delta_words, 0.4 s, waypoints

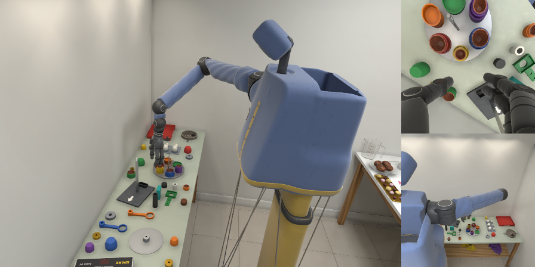R -212 1059 1651, -10 99 -6, 51 0 -86, 63, tips 0 -44 176, 15 42 178, -15 42 178. Base. Camera 1979, 4 46 89, 100 -8 0

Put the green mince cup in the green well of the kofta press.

R left 118 down 18 away 4 tipnear 2 cw 6 tipleft 4 open 1t500500500i500500500m500500500 B500500500
